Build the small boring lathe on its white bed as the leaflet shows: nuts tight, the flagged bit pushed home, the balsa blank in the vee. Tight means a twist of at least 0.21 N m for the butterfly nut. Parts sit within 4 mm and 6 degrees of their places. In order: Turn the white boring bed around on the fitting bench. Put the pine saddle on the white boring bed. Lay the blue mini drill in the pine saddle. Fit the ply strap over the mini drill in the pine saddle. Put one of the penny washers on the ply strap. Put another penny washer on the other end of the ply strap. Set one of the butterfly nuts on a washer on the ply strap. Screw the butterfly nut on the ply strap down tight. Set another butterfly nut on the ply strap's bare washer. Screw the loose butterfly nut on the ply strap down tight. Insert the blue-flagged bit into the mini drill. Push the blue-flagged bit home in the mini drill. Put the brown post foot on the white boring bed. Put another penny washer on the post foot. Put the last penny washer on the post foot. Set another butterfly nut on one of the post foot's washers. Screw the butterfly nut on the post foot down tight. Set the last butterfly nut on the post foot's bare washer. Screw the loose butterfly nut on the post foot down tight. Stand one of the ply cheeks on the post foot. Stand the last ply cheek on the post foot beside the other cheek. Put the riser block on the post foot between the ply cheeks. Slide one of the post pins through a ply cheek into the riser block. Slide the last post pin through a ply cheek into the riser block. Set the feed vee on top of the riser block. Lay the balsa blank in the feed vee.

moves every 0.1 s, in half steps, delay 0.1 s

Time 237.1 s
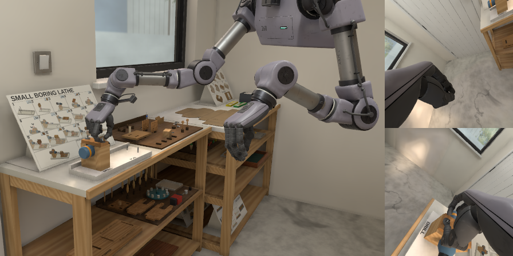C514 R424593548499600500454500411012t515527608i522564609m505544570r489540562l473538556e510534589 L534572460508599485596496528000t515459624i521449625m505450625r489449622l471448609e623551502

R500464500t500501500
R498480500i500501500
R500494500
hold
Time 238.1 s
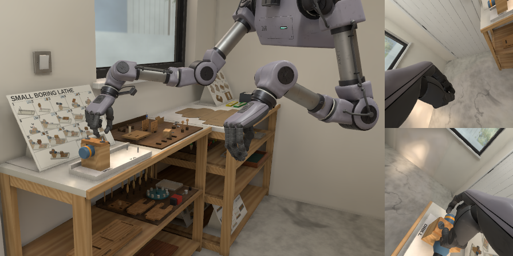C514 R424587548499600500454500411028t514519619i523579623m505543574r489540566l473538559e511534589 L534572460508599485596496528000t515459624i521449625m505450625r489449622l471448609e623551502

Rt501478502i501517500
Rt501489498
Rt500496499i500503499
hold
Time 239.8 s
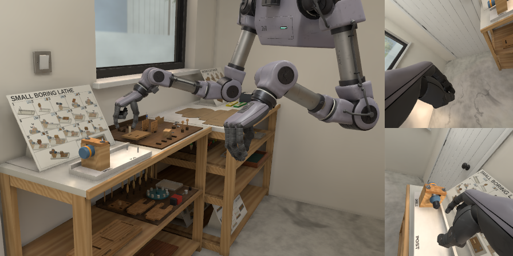C514 R438588586495599488408491463031t515513625i523575626m505543574r489540566l473538559e541553616 L534572460508599486596496528000t515459624i521449625m505450625r489449622l471448609e623551501

R541516604492548501500t500508500i499489500
R541516604492548501500t500509500i500495500
R541516604492550499500t500510500i500495500
R541516602492550499500t500502499i500496499
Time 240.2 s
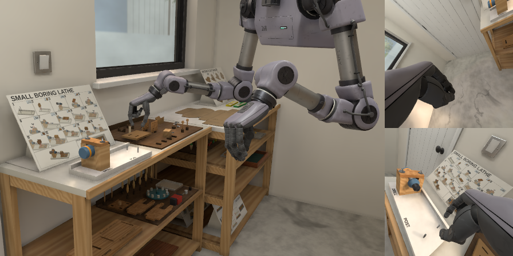C514 R447591608490598485401490498014t515524625i522562626m505543575r489540566l473538559e555553633 L534572460508599486596496528000t515459624i521449625m505450625r489449622l471448609e623551501

R541516602492550501500t501513496i499483494m500500498r500500498l500500499
R541518602492548501500t500502500i500499500m500501500r500500501l500500501
R541516602492550501500t499501501r500500501l500500501
R539516602492550501500t499499502m500500501r500500501
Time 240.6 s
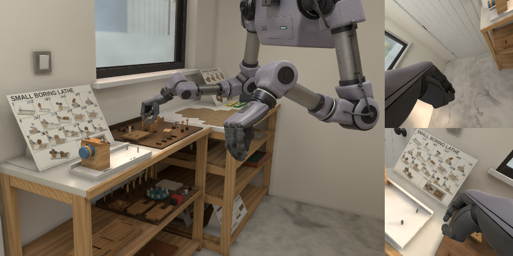C514 R455594629485597483406491533000t516534623i521551623m505543573r489540565l473538559e565547650 L534572460508599486596496528000t515459624i521449625m505450625r489449622l471448609e623551501

R540516600492550501500t500507498i499493498m500500499r500500499l500500499
R541516604490550501500t500502500i500501500m500499500r500500499l500500499
R541516604490550501500
R541516604492550501500
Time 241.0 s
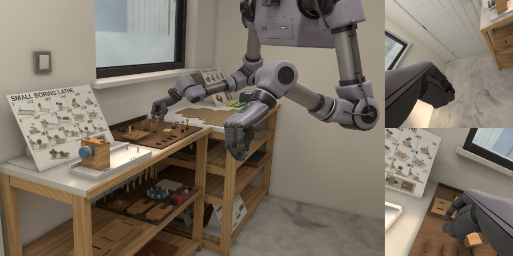C514 R464597650478596483424494565000t515536623i521554624m505544574r489540566l473538559e571538665 L534572460508599486596496528000t515459624i521449625m505450625r489449622l471448609e623551501

R541516602492550499500r500500501
R540514600492550499500
R541514602492550501500
R543516601492550501500
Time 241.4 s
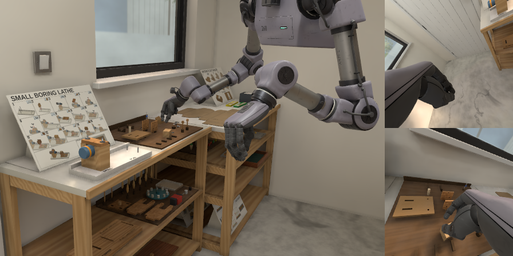C514 R472601672473595486451499587003t515533624i522560625m505543574r489540566l473538559e572527677 L534572460508599486596496528000t515459624i521449625m505450625r489449622l471448609e623551501

R541516602492550501500
R538514598492548499500
R541514602492548499500
R538514600492548499500
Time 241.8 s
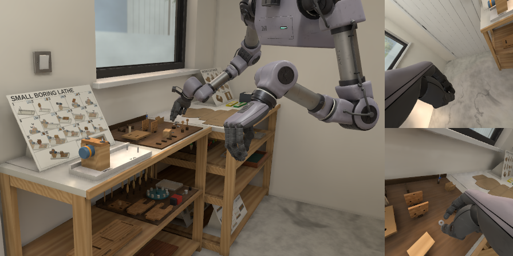C514 R480604693468594490486505599003t515533624i522560625m505543574r489540566l473538559e569516685 L534572460508599486596496528000t515459624i521449625m505450625r489449622l471448609e623551501

R540516600492550501500
R536518590492546501500
R531520574494540498500
R517526545496532498500
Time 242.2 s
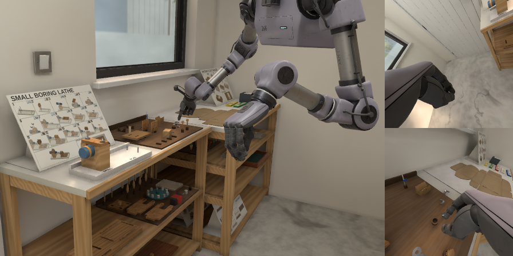C514 R488607714465594496520512597003t515533624i522560625m505543574r489540566l473538559e566510689 L534572460508599486596496528000t515459624i521449625m505450625r489449622l471448609e623551501

R509532521496524498500
R504524504498514498500
hold
hold
